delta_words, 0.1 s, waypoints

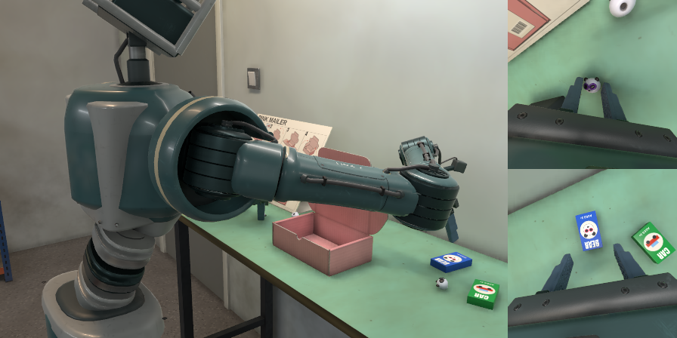R 419 403 984, 37 91 17, 42 -1 -91, 67. L 17 483 1341, 0 93 36, -7 36 -93, 31. Base. Camera 504, 0 25 97, 100 1 0

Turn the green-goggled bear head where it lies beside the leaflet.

R right 0 L right 1 up 14 near 5 tipaway 0 B500500500
